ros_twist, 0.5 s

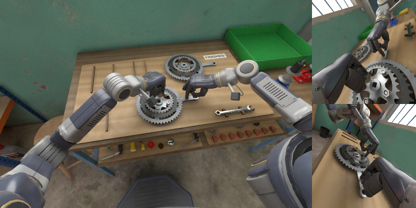R 458 -205 31, 5 35 -94, 37 86 34, 0, tips 21 44 81, 18 46 124, 6 44 74, -10 40 66, -23 39 60. L 485 -95 52, 14 -31 -94, -62 72 -33, 0, tips 21 -45 81, 17 -48 125, 6 -44 74, -10 -40 67, -22 -39 60. Base. Camera 101 -11 537, 55 -8 -83, -15 -99 0

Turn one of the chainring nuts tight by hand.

right_twist: {linear: {x: 0.000, y: 0.000, z: 0.000}, angular: {x: 0.00, y: 0.00, z: 0.00}}
right_gripper: {position: 0.000}
right_thumb: {thumb_x: 0.000, thumb_y: 0.000, thumb_z: 0.000}
right_index: {index_x: 0.001, index_y: -0.005, index_z: -0.002}
right_middle: {middle_x: 0.000, middle_y: 0.000, middle_z: 0.000}
right_ring: {ring_x: 0.000, ring_y: 0.000, ring_z: 0.000}
right_little: {little_x: 0.000, little_y: 0.000, little_z: 0.000}
left_twist: {linear: {x: -0.041, y: -0.022, z: 0.000}, angular: {x: 0.00, y: 0.00, z: 0.00}}
left_gripper: {position: 0.000}
left_thumb: {thumb_x: 0.000, thumb_y: 0.000, thumb_z: 0.000}
left_index: {index_x: 0.000, index_y: 0.000, index_z: 0.000}
left_middle: {middle_x: 0.000, middle_y: 0.000, middle_z: 0.000}
left_ring: {ring_x: 0.000, ring_y: 0.000, ring_z: 0.000}
left_little: {little_x: 0.000, little_y: 0.000, little_z: 0.000}
cmd_vel: {linear: {x: 0.000, y: 0.000}, angular: {z: 0.000}}
